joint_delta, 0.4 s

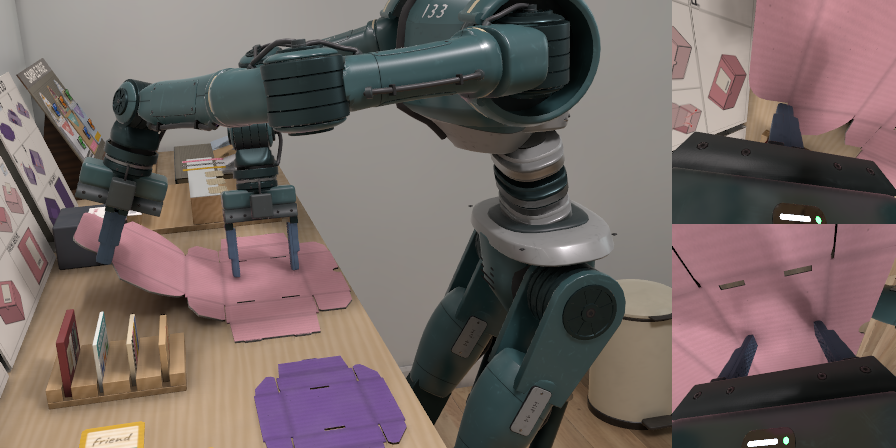R joints 77 24 -98 106 -103 68 -10, 380 -3 16, -1 21 -98, -100 -5 0, 80. L joints 89 24 -97 79 -108 73 -28, 600 108 98, 35 3 -94, -93 -4 -35, 0. Torso joints 413. Base. Camera 441 1186 451, -14 -94 -30, -99 16 -5

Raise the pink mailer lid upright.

R486497488493480485494499 L545536510599526545546500 T502 B500500500
